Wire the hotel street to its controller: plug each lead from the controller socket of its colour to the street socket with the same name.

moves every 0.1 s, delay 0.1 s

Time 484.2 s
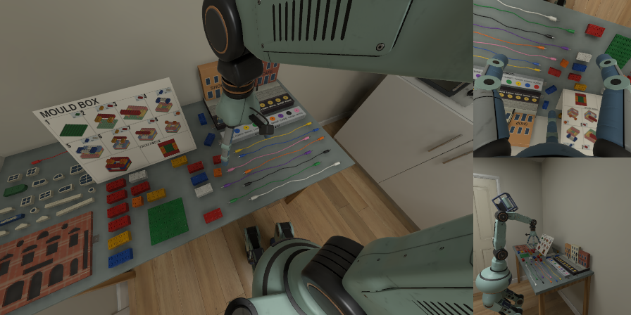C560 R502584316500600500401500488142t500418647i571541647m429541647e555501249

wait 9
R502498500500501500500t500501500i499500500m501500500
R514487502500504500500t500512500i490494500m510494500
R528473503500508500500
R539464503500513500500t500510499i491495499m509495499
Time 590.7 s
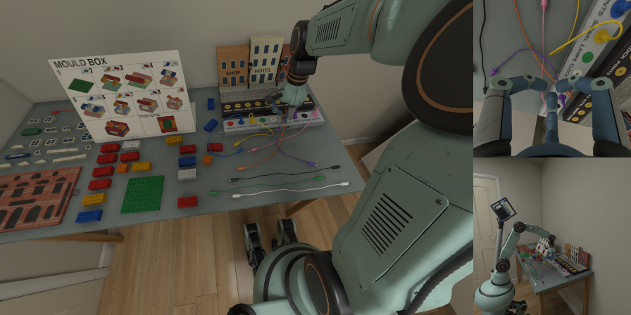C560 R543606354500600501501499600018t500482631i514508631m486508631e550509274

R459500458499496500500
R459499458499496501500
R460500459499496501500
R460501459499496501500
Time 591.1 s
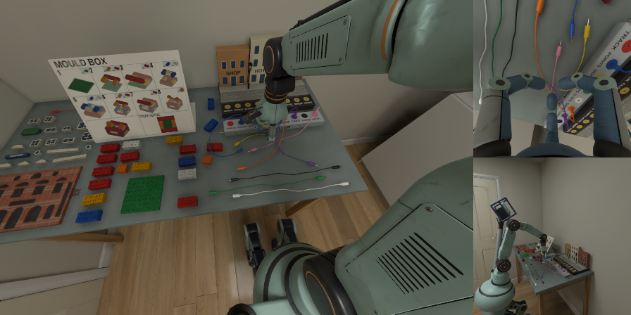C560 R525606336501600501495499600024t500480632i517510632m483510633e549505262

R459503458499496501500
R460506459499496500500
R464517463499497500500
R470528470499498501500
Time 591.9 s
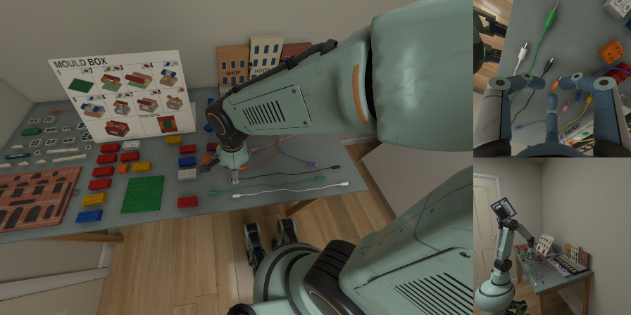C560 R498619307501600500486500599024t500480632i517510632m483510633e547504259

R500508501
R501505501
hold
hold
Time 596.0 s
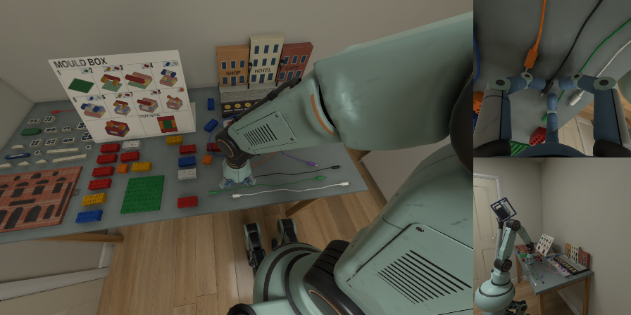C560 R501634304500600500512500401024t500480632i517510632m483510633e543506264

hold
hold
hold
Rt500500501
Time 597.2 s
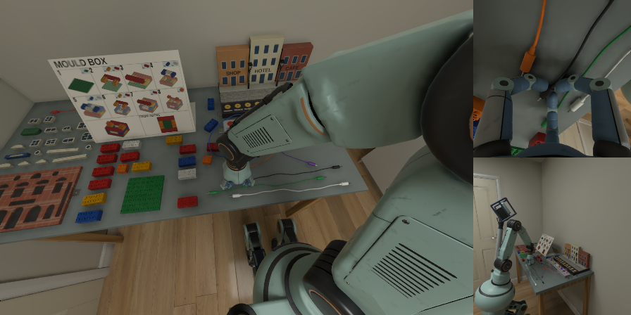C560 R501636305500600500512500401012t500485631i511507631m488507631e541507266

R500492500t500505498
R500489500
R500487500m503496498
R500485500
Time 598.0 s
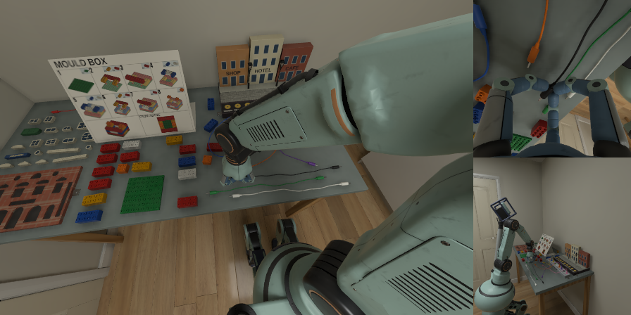C560 R501627304500600500513500401008t500485632i508507629m491507631e546504260

hold
hold
hold
R500483500t500507496i496496497m505495495
R501466501500502500500t500512493i490492492m511491490
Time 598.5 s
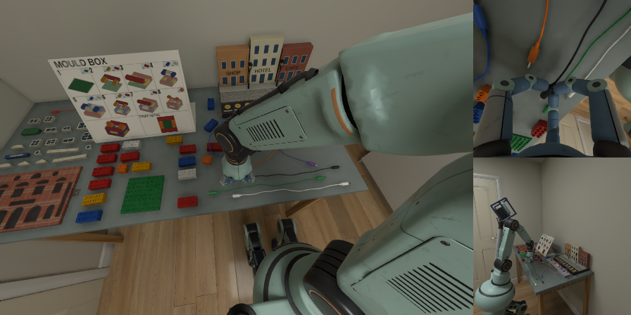C560 R501627304500600500512500401008t500485632i508507629m491507631e546504260

R506457505500510503500t500515489i486489487m516488485
R512458511499519506500
R520469518498525508500t500516490i486488487
R524483524498527509500t500515491i486488486m514487485
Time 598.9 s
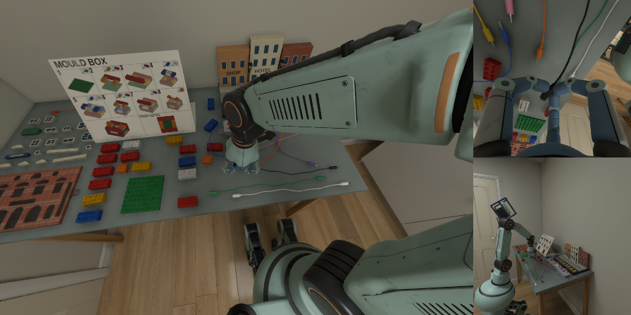C560 R504609308493600500493500400005t500487631i506507629m494508630e554502250

R526493525497528509500
R524497523497528509500
R523498522496528509500
R523498521494527509500
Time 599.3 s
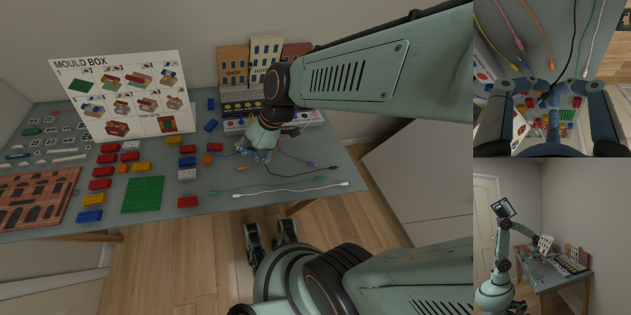C560 R515606318479598501453491412005t500487631i506507630m494508630e554501247

R522499521493527509500
R520499520493527508500
R520499519492527509500
R520499518491526509500
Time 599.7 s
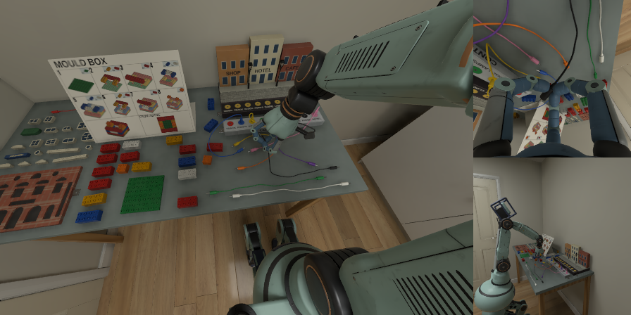C560 R524605327466594502425474439005t500487631i506507630m494508630e552502250

R520499518490525509500
R519499519489525509500t500513492i488489487m513487486
R519499519489525510500t500513493i488489488m512487487
R519500518488525510500t500513492i488489487m513487486
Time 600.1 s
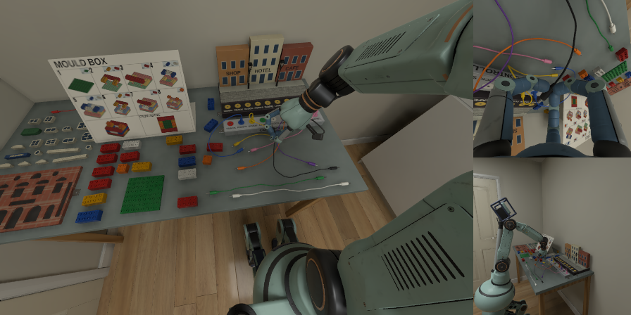C560 R532604335454589503413456476005t500487631i506507630m494508630e552504258

R519499518486524510500t500515491i486488485m514486484
R519499518486523510500
R520499518485523510500
R520499518484522510500
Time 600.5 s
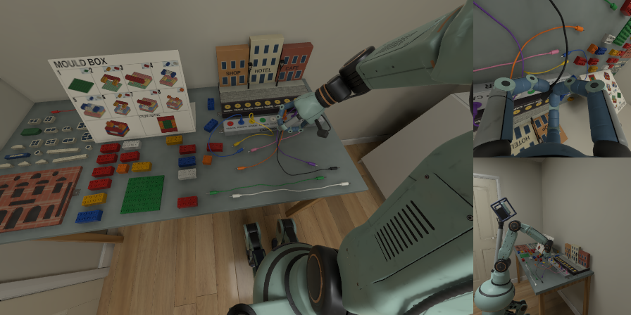C560 R540604343442581504420442517005t500487631i506506630m494508630e555507268

R520500519483522510500
R519500519483521510500
R520499519482521510500
R521499520481520510500
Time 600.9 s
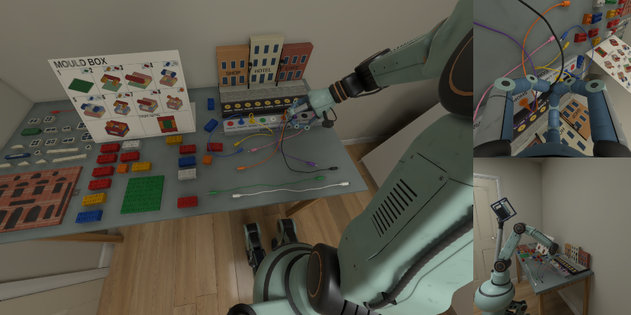C560 R549603351432573505441441556005t500487631i506506630m494508630e561512279

R521500521481519510500
R522500522480519511500
R523499525479518511500i486487484m514485484
R523499528479517511500
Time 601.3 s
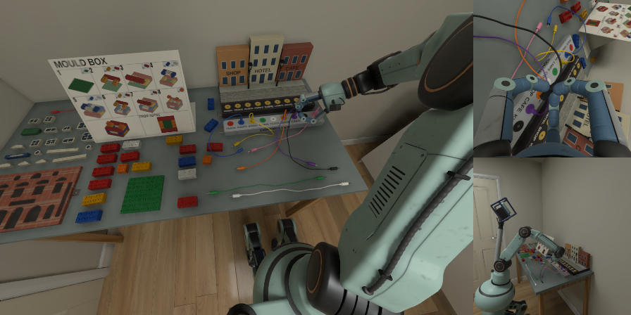C560 R558602360422563505470456585005t500487631i506506630m494508630e570519289

R523501532478516511500
R522504536479515510500
R519518535485511507500
R514531529491506504500
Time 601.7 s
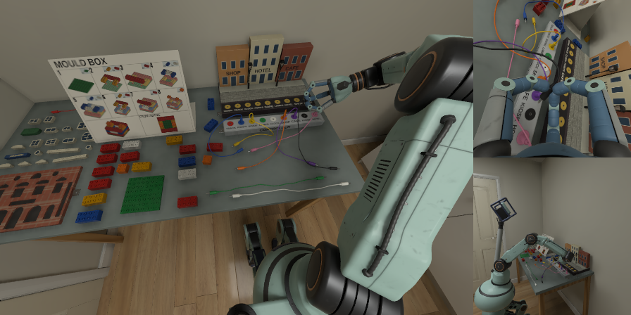C560 R568603375415552505496483598005t500487631i506506630m494507630e580533301

R507535517497503502500
R502532506
R499522500t500513493i488488486m512485486
R499512499t500510495i491490490m508487490
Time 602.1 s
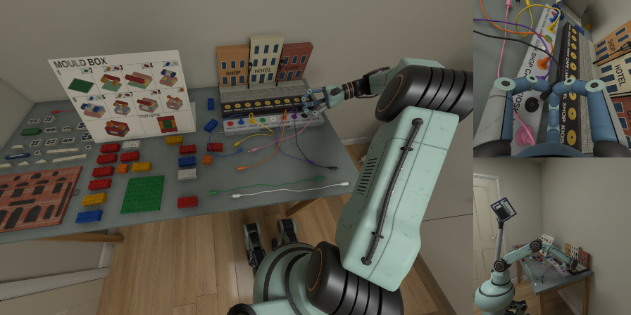C560 R571617381414550506500488599005t500487631i506506630m494507630e586547309

R500506499
R500503500500500500500
hold
R500500500
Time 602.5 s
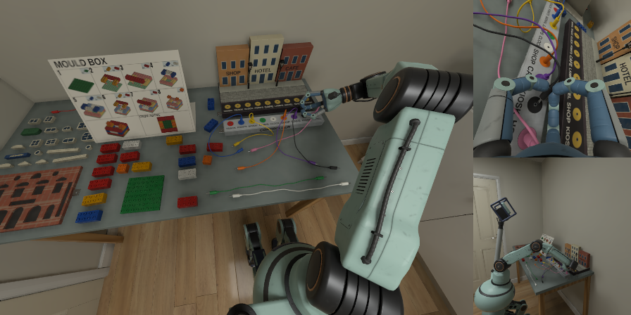C560 R570619381414550506500488599005t500486632i506506630m494507630e586549310

hold
hold
hold
hold
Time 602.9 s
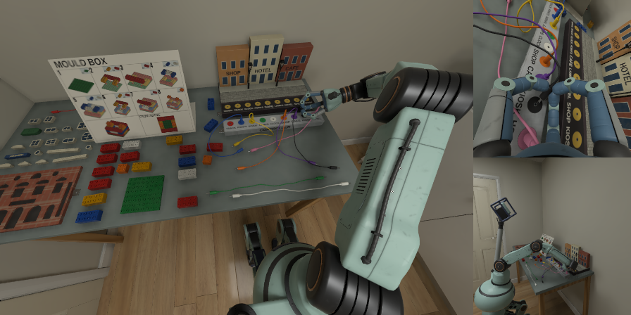C560 R571619381414550506500488599005t500486632i506506630m494507630e586549310

hold
R502502499
R503504499
R502504500
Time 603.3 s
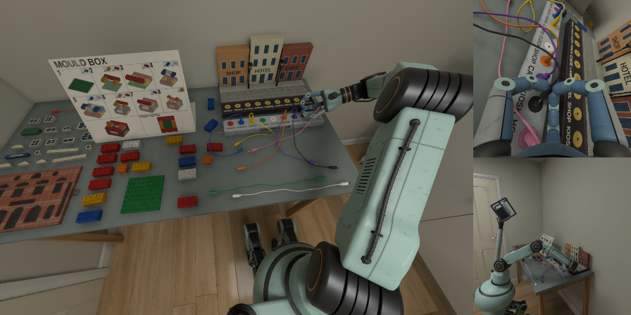C560 R571620381414550506500487599005t500486632i506506630m494507630e586549310

R500503501
R500503501
R500503500
R501503500
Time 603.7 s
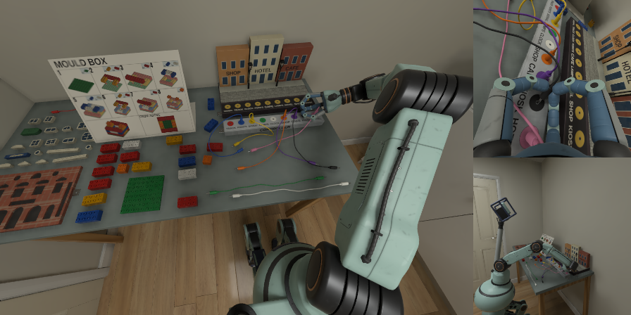C560 R571621381414550506500487599005t500486632i506506630m494507630e587550311

R501503500
hold
hold
hold
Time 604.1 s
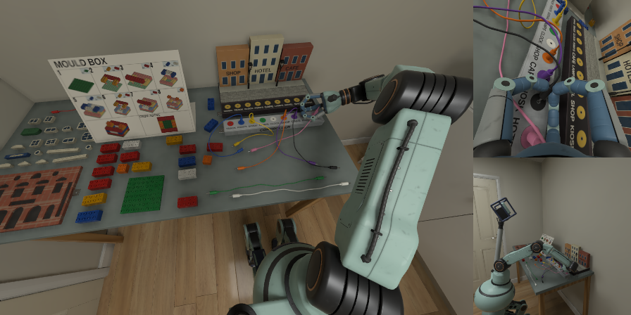C560 R572622381414550506500487599005t500486632i506506630m493507631e587550311

hold
R500499500
R500497500t500512493i492489489m507487490
R499497500
R499498500
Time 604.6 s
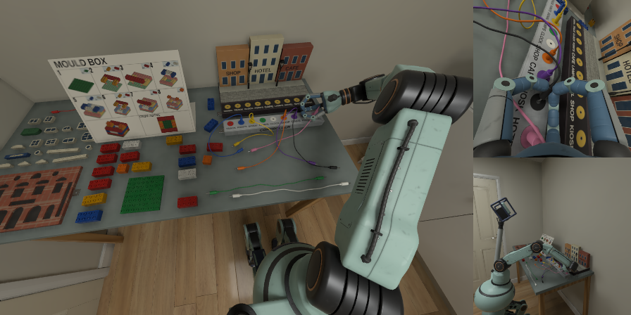C560 R572622381414550506500488599005t500486632i506506630m493507631e587550311

R499500500
R500502500
R500503500
hold
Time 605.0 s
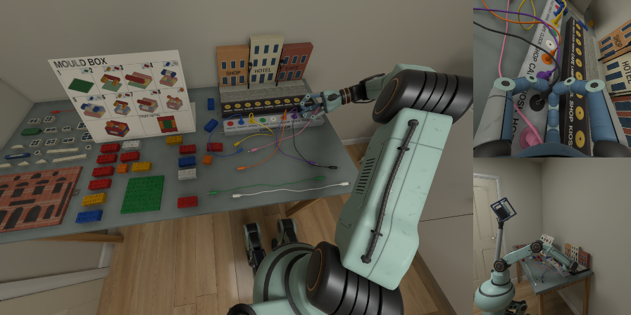C560 R571622381414550506500488599005t500486632i506506630m493507631e587550311

R501502500
R501503500
R501503500
Rt500513493i491489489m508486490
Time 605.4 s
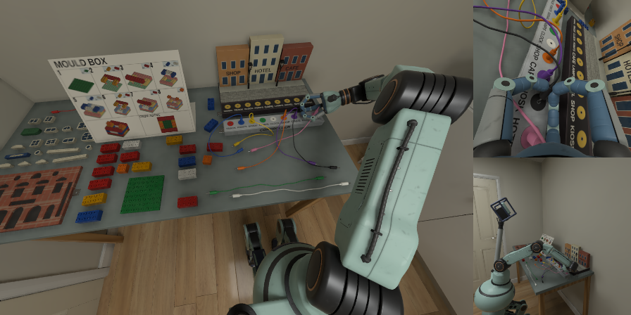C560 R571622381414550506500487599005t500486632i506506630m493507631e587550311

Rt500514491i489488486m509485487
Rt500515490i487487484m511485485
Ri487486483m512484484
Rt500515491
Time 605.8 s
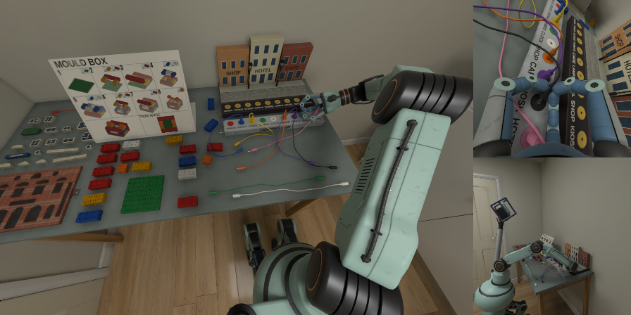C560 R571622381414550506500487599005t500486632i506506630m493507630e587550311

Rm512484485
hold
Rt500514492i488487485m510485486
R504501500499500499500t500512494i490488488m508486489
R506501500499500498500t500511494i492489489m506487490
R508501500499501497500t500510495i493490490m505487492
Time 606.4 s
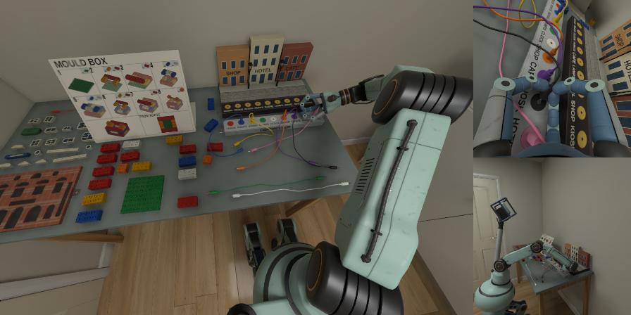C560 R572622381414551506500488599005t500486632i506506630m494507631e587550311

R509502500499501496500t500509495i493490491m504488492
R510502500499500493500i494491492m503488493
R510503500499500491500t500512493i491494494m507493492
R509504500499500490500t500512493i491495494m507493493
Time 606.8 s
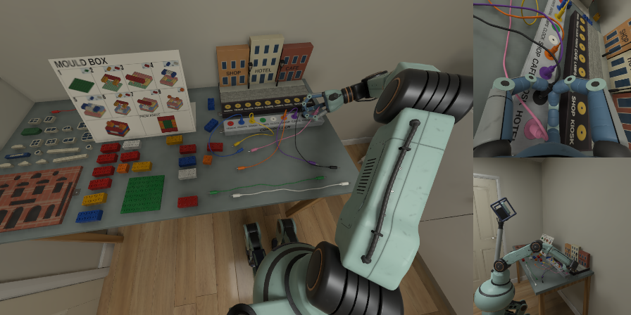C560 R574622381417556506499489599006t500485633i508505630m494506631e587549310

R507503500500500489500i492495495
R503502500500500488500m506492494
R501502500500500488500
R501503501499499489500
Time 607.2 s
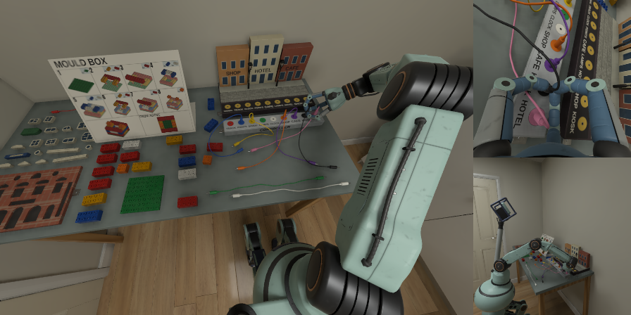C560 R577623381427568505498490599006t500486633i507505630m495508631e584544308

R501503501499499491500
R501504501500500495500
hold
hold
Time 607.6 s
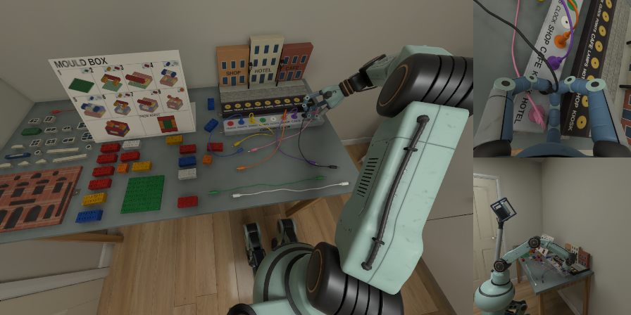C560 R577623381436576504496491600006t500486633i508505630m496508630e581541307

R501502501t500508496i494496497m504494496
R501501501500500499500t500503499i498499499m501498499
R501500501500500496500t500499500i501500500m499501500
R500500500499500491500t500497499i503501500m497502500
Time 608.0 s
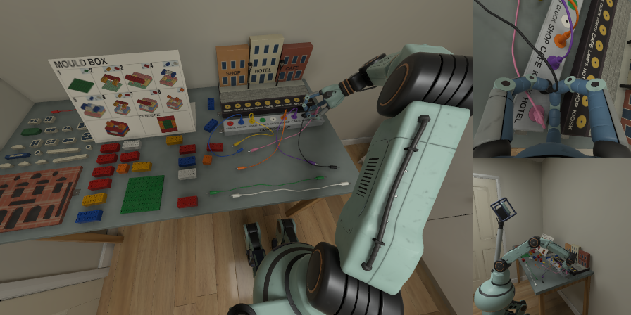C560 R577623381437577504496491600007t500485634i508505630m496508631e581541307

R499499499498500481500t500496499i504502500m496502500
R498496499498500472500
R496494498498499466500t500499500m497501500
R497492499498499465500t500501500i502501501m495500501
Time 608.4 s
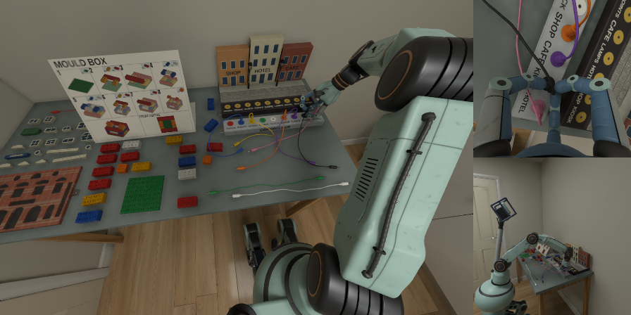C560 R577623380464593502494495600014t500481633i512507630m492510631e573534304

R498492500498500472500i502501502
R499494501499500481500i502501502m496499502
R499497500499500490500m497499501
Ri501500501
